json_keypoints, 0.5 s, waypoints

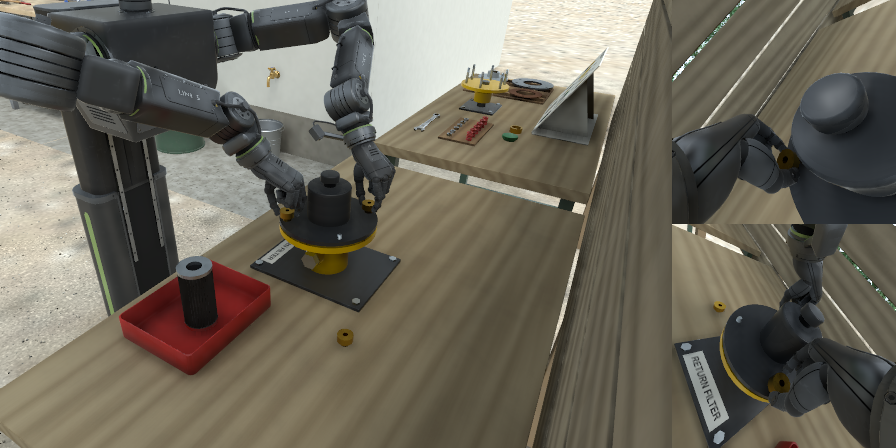R 449 -54 137, -1 0 -100, 89 45 -1, 10, tips 13 25 104, 14 58 105, 5 37 56, -8 33 50, -17 33 46. L 563 62 136, -1 1 -100, -93 37 2, 11, tips 13 -24 104, 13 -58 105, 5 -37 56, -8 -34 51, -17 -33 46. Base. Camera 906 -682 572, -42 75 -51, 86 51 4
{"right": {"points": [450.7, -54.1, 256.6, 435.6, -61.2, 136.9, 462.5, -47.7, 136.5], "thumb": [12.7, 24.7, 103.7], "index": [13.6, 58.2, 104.9], "middle": [5.0, 36.7, 56.1], "ring": [-7.9, 33.4, 50.4], "little": [-17.5, 32.8, 45.7]}, "left": {"points": [564.7, 60.2, 255.5, 549.2, 67.3, 135.8, 577.6, 56.0, 135.3], "thumb": [13.1, -24.1, 103.7], "index": [12.7, -57.8, 104.6], "middle": [5.0, -36.7, 56.2], "ring": [-8.0, -34.0, 50.7], "little": [-17.4, -32.8, 45.9]}, "base": [0.0, 0.0, 0.000]}

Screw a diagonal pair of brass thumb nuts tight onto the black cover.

{"right": {"points": [450.3, -53.7, 257.1, 441.8, -48.3, 137.1, 458.8, -59.0, 137.1], "thumb": [14.3, 36.6, 100.0], "index": [14.8, 44.2, 101.5], "middle": [5.0, 37.2, 53.0], "ring": [-8.0, 34.0, 48.7], "little": [-17.5, 33.8, 43.5]}, "left": {"points": [565.0, 61.6, 256.0, 563.1, 72.0, 136.1, 566.6, 52.3, 136.0], "thumb": [14.4, -37.5, 99.4], "index": [15.2, -44.6, 101.2], "middle": [5.1, -37.2, 53.5], "ring": [-8.0, -34.0, 49.0], "little": [-17.4, -33.8, 43.5]}, "base": [0.0, -0.1, 0.000]}
